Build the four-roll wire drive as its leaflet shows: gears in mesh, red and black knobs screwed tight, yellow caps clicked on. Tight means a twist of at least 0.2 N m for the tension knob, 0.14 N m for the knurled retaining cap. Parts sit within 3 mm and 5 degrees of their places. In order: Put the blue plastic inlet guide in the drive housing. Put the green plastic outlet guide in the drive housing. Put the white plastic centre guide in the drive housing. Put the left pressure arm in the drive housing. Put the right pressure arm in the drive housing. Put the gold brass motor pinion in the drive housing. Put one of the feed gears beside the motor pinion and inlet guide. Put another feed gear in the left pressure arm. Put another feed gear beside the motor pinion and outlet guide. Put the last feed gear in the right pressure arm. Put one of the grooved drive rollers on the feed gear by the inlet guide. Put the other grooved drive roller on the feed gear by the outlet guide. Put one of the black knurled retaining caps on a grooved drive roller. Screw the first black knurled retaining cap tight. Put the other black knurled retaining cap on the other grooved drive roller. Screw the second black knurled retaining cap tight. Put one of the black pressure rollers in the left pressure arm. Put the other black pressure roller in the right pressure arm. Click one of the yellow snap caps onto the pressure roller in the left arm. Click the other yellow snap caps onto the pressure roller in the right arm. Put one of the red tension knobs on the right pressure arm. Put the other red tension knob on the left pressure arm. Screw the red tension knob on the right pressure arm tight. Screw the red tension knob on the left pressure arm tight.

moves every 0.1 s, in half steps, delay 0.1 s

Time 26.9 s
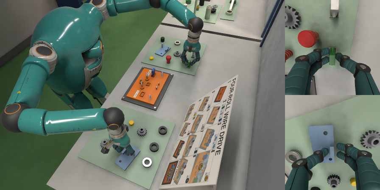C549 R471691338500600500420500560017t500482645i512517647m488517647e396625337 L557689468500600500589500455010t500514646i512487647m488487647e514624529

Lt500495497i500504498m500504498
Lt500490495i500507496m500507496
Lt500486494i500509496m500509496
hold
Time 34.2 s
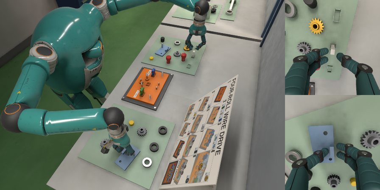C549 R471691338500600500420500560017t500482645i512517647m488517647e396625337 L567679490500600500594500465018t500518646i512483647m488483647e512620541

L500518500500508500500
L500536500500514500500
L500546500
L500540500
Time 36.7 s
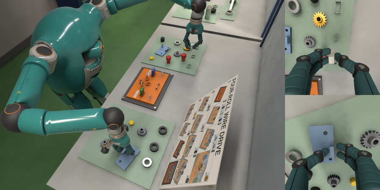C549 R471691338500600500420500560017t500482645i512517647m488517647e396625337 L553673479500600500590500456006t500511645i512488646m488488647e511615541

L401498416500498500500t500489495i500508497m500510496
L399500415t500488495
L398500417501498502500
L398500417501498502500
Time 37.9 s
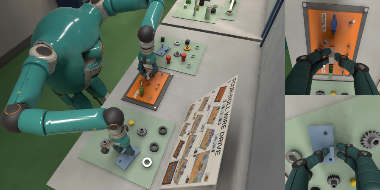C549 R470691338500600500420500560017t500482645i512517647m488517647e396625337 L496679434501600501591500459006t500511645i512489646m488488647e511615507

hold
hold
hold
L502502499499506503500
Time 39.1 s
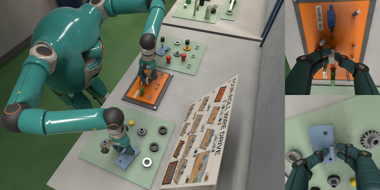C549 R471691338500600500420500560017t500482645i512517647m488517647e396625337 L497684433496600501587504451006t500511645i512489646m488489647e511619506

L500508500
L500506500
L498504501
hold
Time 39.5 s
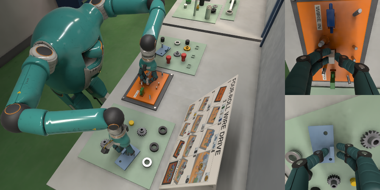C549 R471691338500600500420500560017t500482645i512517647m488517647e396625337 L497686433496600501587504451006t500511645i512489646m488489647e511620506

hold
R500498500t500503500i500496500m500496500 L500500500t500491496i500506498m500508497
Rt500504500i500495500m500495500 Lt500497499i500502499m500503499
Rt500504500i500495500m500495500 Lt500501500i500499500m500499500
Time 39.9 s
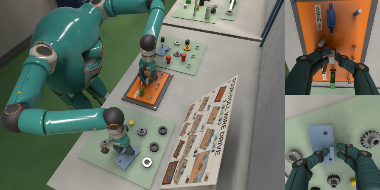C549 R471691338500600500420500560014t500484645i512515647m488515647e396625337 L497686433496600501587504451006t500512645i512489646m488489647e511620506

R500498500t500504500i500495500m500495500 L500496500t500502500i500498500m500498500
Rt500499500i500495500m500495500 L500480500t500503500i500497500m500497500
Rt500499500i500495500m500495500 L501460502500504500500t500504500i500496500m500496500
Rt500509496i500493497m500494497 L506432515501518502500t500504500i500496500m500496500
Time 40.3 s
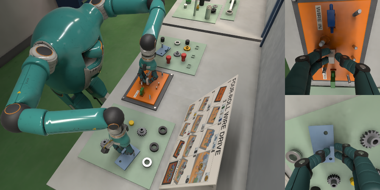C549 R471691338500600500420500560008t500485646i512510647m488510647e396625337 L497683433496600501587504451012t500515646i512486646m488486647e511617506

Rt500521491i500488494m500488494 L514416533501538502500
Rt500528485i500483490m500483490 L525434559499568503500
R501496502t500525486 L533468584499594503500
R501480502t500525486i500481490m500481490 L537490588501604502500e506500582
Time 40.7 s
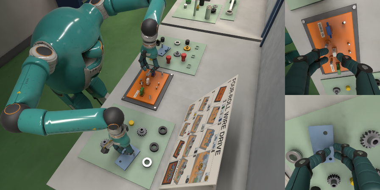C549 R471691338500600500420500560004t500488645i512509646m488509646e396625337 L501669442496600502562504422018t500518646i512483646m488483647e512613518

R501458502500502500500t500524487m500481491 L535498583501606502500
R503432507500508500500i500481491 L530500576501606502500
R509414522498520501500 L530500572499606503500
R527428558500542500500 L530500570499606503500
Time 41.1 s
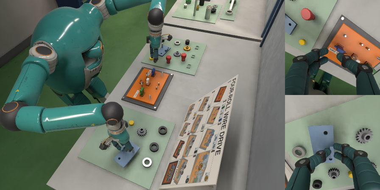C549 R472677341500600500425501566004t500488645i512509646m488509646e397621338 L509668462498600504478504402019t500518646i512483646m488482647e512615534

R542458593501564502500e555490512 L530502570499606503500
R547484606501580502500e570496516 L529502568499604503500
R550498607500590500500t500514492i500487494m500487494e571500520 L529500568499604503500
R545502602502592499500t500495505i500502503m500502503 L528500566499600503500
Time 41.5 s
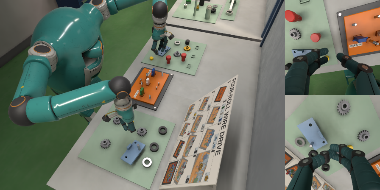C549 R482672362500600499472501596000t500499640i512502643m488502643e410620341 L515668477500600504415502447019t500518646i512483646m488482647e509617549

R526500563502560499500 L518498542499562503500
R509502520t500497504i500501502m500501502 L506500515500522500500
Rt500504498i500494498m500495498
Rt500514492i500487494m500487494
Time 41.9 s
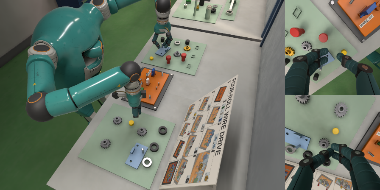C549 R485672370500600499498501600000t500495645i512504646m488504646e416621343 L518668482501600503404502472019t500518646i512483646m488482647e507617554

Rt500508496i500492497m500492497
Rt500501500i500497499m500497499 L501500502500500500500m500501500
R497502488500490500500t500499501i500500499m500501500 L505504513500512500500
R496504469500478500500t500492501i500507500m500507500 L513512531498530501500
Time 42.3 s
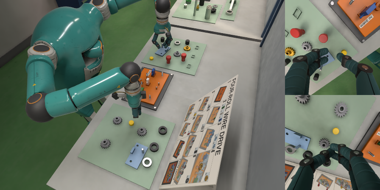C549 R485672370500600500497500600000t500496644i512503646m488503646e415621343 L518668483501600503404502473018t500518646i512483646m488483647e507617555

R492506449500456500500t500487501i500513501m500513501 L522518552499556503500
R490508435500432500500t500487501i500513501m500513501 L525522565497580503500
R489510427500416500500 L529526573497592503500
R489510427497410499500m500504500 L532532576497596503500
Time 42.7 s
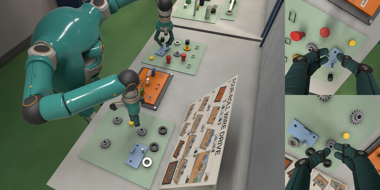C549 R483674356500600500451500587016t500483645i512515647m488516647e410622341 L524673496501600501404500529018t500518646i512483646m488483647e501619567

R488512425497412499500e475500493 L525538559496572502500
R487518423500418500500e478500494 L516542537498536501500
R489526437500442500500 L507532517500512500500
R493534464498474501500 L502514504
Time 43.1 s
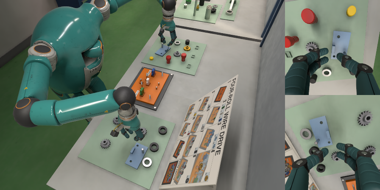C549 R480677342500600501414500551018t500482645i512517647m488517647e405623339 L528680505500600500419500559018t500518646i512483646m488483647e497621574

R498524486
hold
R501502502
L500500500
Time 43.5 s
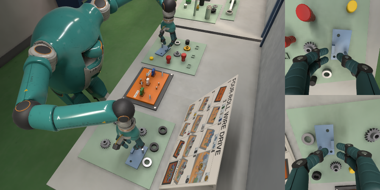C549 R480681339500600500411500545018t500482645i512517647m488517647e405624339 L528681505500600500419500559018t500518646i512483646m488483647e497621574

R500500500
hold
hold
R499500498 L499500498
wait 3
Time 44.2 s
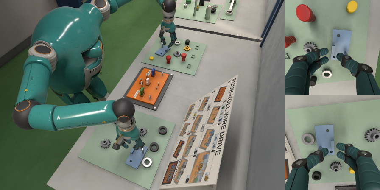C549 R480681338500600500411500545018t500482645i512517647m488517647e405624339 L528681505500600500419500559018t500518646i512483646m488483647e497621574

R498522501 L500522500500502500500
R499544503502498499500 L497544499
R501550502 L497552499500502500500
R500542500 L500542500e502508499
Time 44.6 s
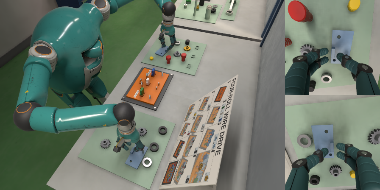C549 R479688339500600501410500544018t500482645i512517647m488517647e405627339 L527688505500600500420500560018t500518646i512483646m488483647e498623574

R500526500 L498524501
L500506500
hold
hold
hold
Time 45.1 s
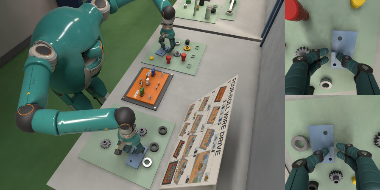C549 R479691339500600500410500544018t500482646i512517647m488517647e405629339 L527691505500600500420500560018t500518645i512483646m488483647e498624574

hold
hold
L500504500
Rt500500501
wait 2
Rt500504500i500495500m500496500 L500502500
R500500500t500506500m500495500 L500500500
Rt500506500i500494500m500495500 Lt500501500
Rt500506500i500494500m500495500
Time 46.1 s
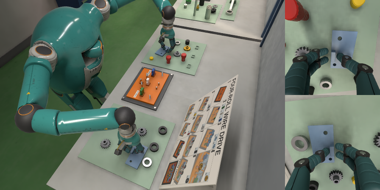C549 R479691339500600500410500544009t500487646i512513647m488513647e405628339 L527691505500600500420500560018t500518645i512483646m488483647e498624574

R500500500t500500499i500494500m500495500
Rt500503499i500498499m500499499
Rt500512495i500492496m500493497 Lt500501501
Rt500523489i500486492m500486493
Rt500528484i500480489m500480490
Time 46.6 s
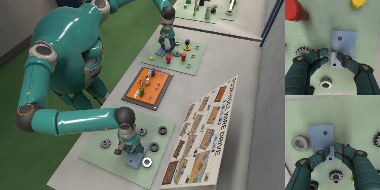C549 R479691339500600500410500544005t500488646i512511647m488511647e405628339 L527691505500600500420500560018t500518645i512483646m488483647e498624574

R500496500t500526485i500479490
R500480500 L500500500
R501458502500502500500
R504428509500510500500
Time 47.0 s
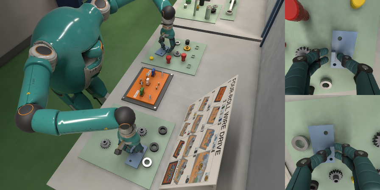C549 R479689339500600501410500544004t500490645i512510646m488511646e405627339 L527691505500600500420500560018t500519646i512483646m488483647e498623574

R510410524498522501500 Lt500500499
R522430562500548500500e528474510
R535462598500574500500e546482515
R539484607501588502500e553492519
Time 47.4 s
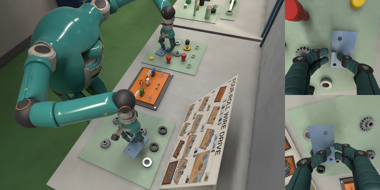C549 R483674348500600500425500567004t500490645i512510646m488511646e410622341 L527691505500600500420500560018t500518645i512483646m488483647e498624574

R538494605500594500500
R536500600500598500500
R534498596502600499500
R533500594503602501500
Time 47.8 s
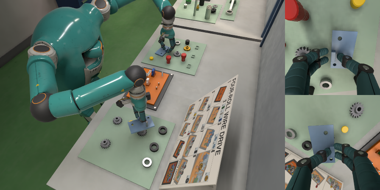C549 R491672371500600499487501599004t500490645i512510646m488511646e423622346 L527691505500600500420500560019t500519645i512483646m488483647e498624574

R534500592503604501500e559494536
R534500592502606499500e558492540
R533498594500606500500e561494546
R534500596501606502500e561496552
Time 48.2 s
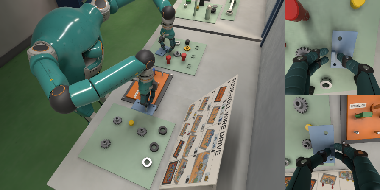C549 R499672391500600500560500580004t500490645i512510646m488511646e437621355 L527691505500600500420500560019t500519645i512483646m488483647e498624574

R536500600502606499500e564496560
R538498605502604499500e560492566
R539502612501604502500
R542498615500596500500
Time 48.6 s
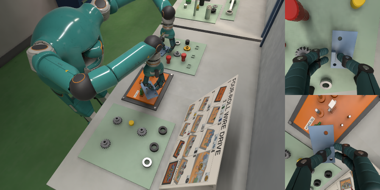C549 R508672417499600500600501504004t500490645i512510646m488511646e451620370 L527691505500600500420500560019t500519645i512483646m488483647e498623574

R540502611500582500500
R530510587502558499500
R520522557501530497500
R511520526499512498500
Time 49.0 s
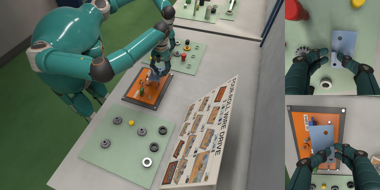C549 R515674435500600500592500462004t500490645i512510646m488511646e460621386 L527691505500600500420500560019t500519645i512483646m488483647e498623574

R503510507
hold
hold
R501506497
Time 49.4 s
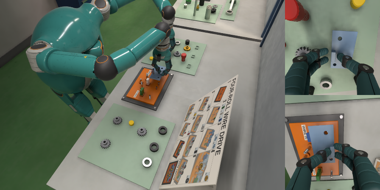C549 R516676437500600499591500459004t500490645i512510646m488511646e460622387 L527691505500600500420500560019t500519645i512483646m488483647e498623574

R501516497
R502522499500502500500
R500522500e503506501
R500522500e503504501
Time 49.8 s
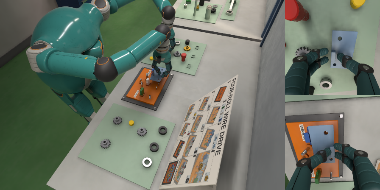C549 R516680437500600499591500458004t500490645i512510646m488511646e461624387 L527691505500600500420500560019t500519645i512483646m488483647e498624574

R500520500
R500518500
R500520500
R500522500
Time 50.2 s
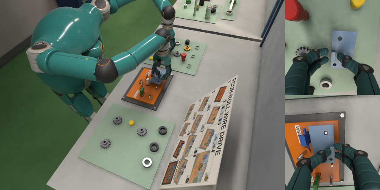C549 R516684437500600499591499458004t500490645i512510646m488511646e461626387 L527691505500600500420500560019t500519645i512483646m488483647e498624574

R500524500
R500514500
hold
hold
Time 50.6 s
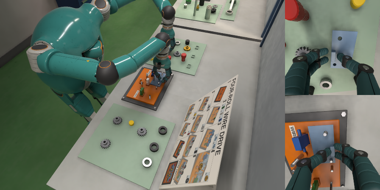C549 R516688437500600499591500458004t500490645i512510647m488511646e461627387 L527691505500600500420500560019t500519645i512483646m488483647e498624574

Rt500513494i500489496m500490496 Lt500496500i500504500m500506499
Rt500499500i500499500m500499500 L498502501
Rt500499500i500501500m500501500 Lt500496500i500504500m500505500
R500496500t500498500i500503500m500503500 L500502500502500499500t500496500i500505500m500504500
R500484500t500497500i500504500m500504500 Lt500496500m500504500
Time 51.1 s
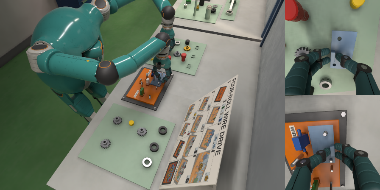C549 R516688437500600499591500458008t500487646i512512647m488512647e461627387 L527691505500600500420500560010t500514645i512487646m488488647e498624574

R497464497t500494499i500505499m500505499 Lt500501500i500505500m500499500
R488440488500496500500t500495500m500503500 Lt500501500i500502500
R476426473500490500500m500502500 Lt500491496i500506497m500508497
R452444449500482500500i500501500e465466439 Lt500481491i500513493m500516493
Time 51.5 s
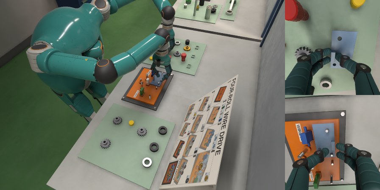C549 R514678435501600500592499460018t500482645i512517646m488517646e459621383 L527691505500600500420500560008t500514645i512489647m488488647e498624573

R429470426501476502500e445480410 L500498500t500474486i500519490m500521490
R420488412501470502500e434492404 L500480500t500476487
R417498411500464500500 L499456498m500519491
R417502411498460501500 L497426488
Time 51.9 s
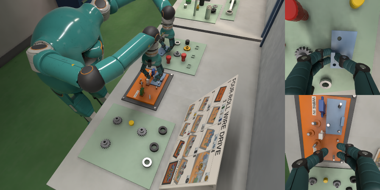C549 R499672419501600500598499479019t500482646i512517646m488517646e444619363 L527688505500600500420500560004t500512644i512490646m488491646e497622574

R417502411499460503500 L491410469501498502500
R417502411501460502500 L485428428501496502500
R417504411501462502500 L476464393500494500500
R417502411499464503500e390490445 L471486375500490500500e554508401
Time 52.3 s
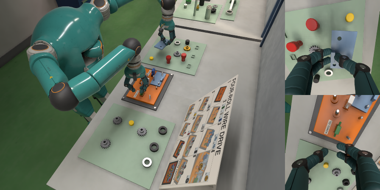C549 R481672400501600500600499509019t500482646i512517646m488517646e423620347 L524673494500600500419500559004t500512644i512490646m488491646e504621563

R420502414498468501500e388484456 L470496374500490500500e547502389
R423512420500472500500e388490467 L471498375500490500500
R430524427501478502500e397494476 L470500374500488500500
R457538455501488502500 L470502372500488500500
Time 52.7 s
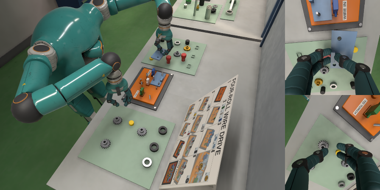C549 R463674382501600500595499532019t500482646i512517646m488517646e399617339 L518672467500600501415500552004t500512644i512490646m488491646e513622537

R486542482 L470500374497490499500
R498530496 L471500375498490501500
L471500375500490500500
L469500376499492498500
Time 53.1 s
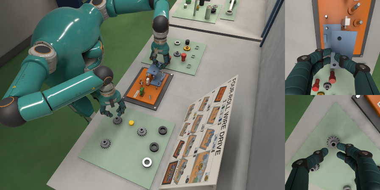C549 R460681378500600501594500535019t500482646i512517646m488517646e396619338 L511672436500600501410499544004t500512644i512490646m488491646e512623509

L471504384497494499500
L480514417
L490524450
L498518479
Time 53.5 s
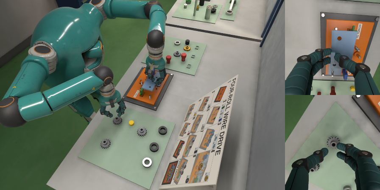C549 R460681377500600501594500535019t500482646i512517646m488517646e396619338 L506674417500600501409500541004t500512644i512490646m488491646e507624491

L500506494500498500500
hold
hold
R500522500 L501508497499502498500
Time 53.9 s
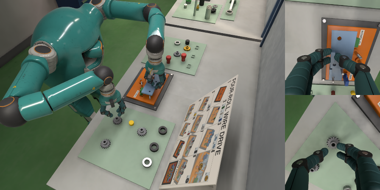C549 R460681378500600501594500535019t500482646i512517646m488517646e396619338 L506676416500600501409500540004t500512644i512490646m488491646e506624490

R500544500498498501500 L502516495498504496500
R500550500 L500520496
R501542502 L499520498
R500524500 L500520500
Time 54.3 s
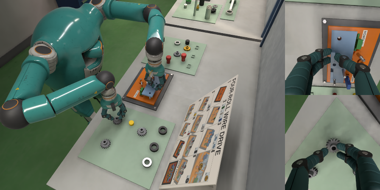C549 R460689378500600500593500536019t500482646i512517646m488517646e397623338 L506679415502600500409502542004t500512644i512490646m488491646e506626490

L500520500
L500520500t500477488m500520490
L500522500
R500502500m500501501 L500522500
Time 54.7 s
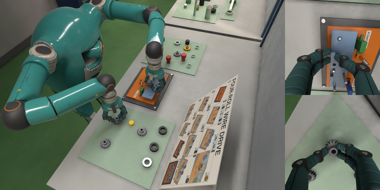C549 R460691378500600500593500536018t500482646i512517646m488517646e397623338 L506685415502600500409501542004t500512644i512491646m488491646e506629490

Ri500501501 L500522500
L500514500
Rm500502501
hold
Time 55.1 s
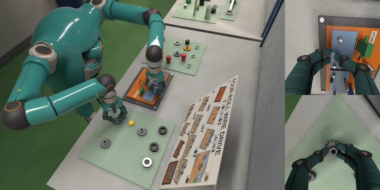C549 R460691378500600500593500536018t500482646i512517647m488517647e397623338 L506687415501600500409501542004t500512644i512490646m488490646e506630490

hold
R499500498 Lt500488495i500510496m500511496
Rm500503501 Lt500501500i500501500m500501500
R500500500 L500498500t500502500i500499500m500499500
L500496500t500502500i500497500m500497500
Ri500501501 L500482500t500502499i500497499m500497499
R500500500 L504462505500498500500
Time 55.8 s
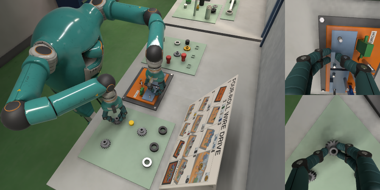C549 R460691378500600500593500536019t500482646i512517647m488518647e397623338 L506687415501600500409501542010t500515645i512488646m488488647e506629490

L520450533500482500500t500501500i500498500m500498500
Ri500502500 L537448562500464500500t500501501i500497501m500497501
Rm500499500 L553466588500444500500t500501501
L560488605500426500500t500501501
